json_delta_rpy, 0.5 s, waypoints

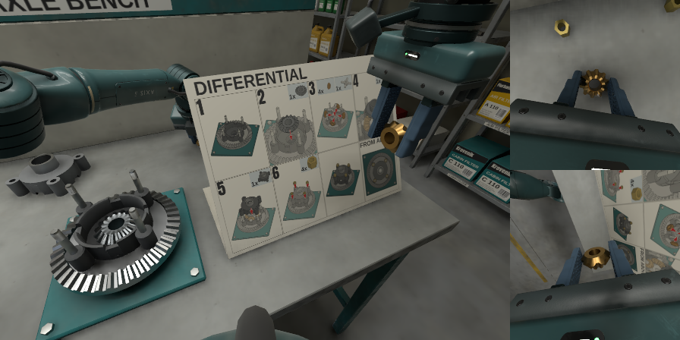R 382 -188 209, 0 -1 -100, 94 34 0, 42. L 686 156 16, 38 0 -93, -3 -100 -1, 42. Base. Camera 114 0 374, 77 0 -64, 0 -100 0

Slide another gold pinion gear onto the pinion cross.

{"right": {"position": {"x": 0.0, "y": 0.0, "z": 0.4}, "grip": 0.29}, "left": {"position": {"x": -16.9, "y": 4.7, "z": 26.6}, "grip": 0.29}, "base": {"forward": -0.1, "left": 0.0, "turn_left": 0.0}}
